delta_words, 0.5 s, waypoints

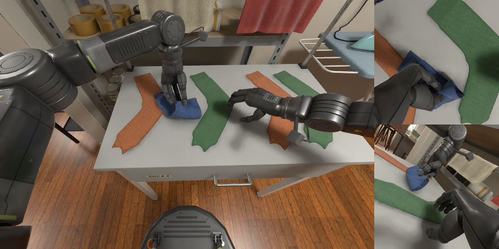R 171 389 320, -35 89 29, -68 -45 58, 47, tips 15 16 125, 21 78 125, 4 78 125, -12 78 122, -28 80 110. L -12 378 358, 26 69 -67, 25 -72 -65, 2, tips 15 -35 125, 23 -52 126, 6 -52 127, -13 -48 122, -27 -49 109. Base. Head 0 46. Camera 1252, 0 82 57, 100 0 0

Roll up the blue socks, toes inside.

R right 0t500500500i500501500m500500500r500499500l500500500 L left 1 down 19 away 13 tipnear 5 ccw 1 tipright 2 close 2t504462481i496521490m498513493r500501500l500500500 B500500500
